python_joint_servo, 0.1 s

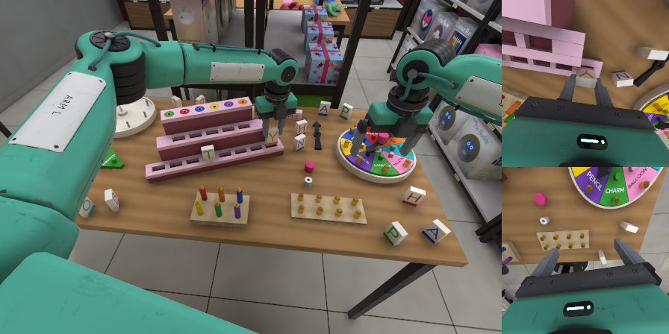R joints 95 32 -92 92 -86 91 -139, 627 -139 985, 0 0 -100, 32 -95 0, 110. L joints 96 22 -109 69 100 -77 79, 722 143 896, 0 2 -100, 56 -83 -1, 37. Torso joints 602. Base. Camera 132 24 1391, 64 21 -74, 31 -95 0
right.servo_j([1.657, 0.564, -1.605, 1.607, -1.503, 1.582, -2.428])
right.gripper.move(0.110)
left.servo_j([1.668, 0.377, -1.902, 1.200, 1.750, -1.340, 1.378])
left.gripper.move(0.037)
torso.move(0.602)
base.move(0.000, 0.000, 0.000)

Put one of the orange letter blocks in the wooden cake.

left.servo_j([1.658, 0.377, -1.903, 1.198, 1.743, -1.331, 1.379])
left.gripper.move(0.028)
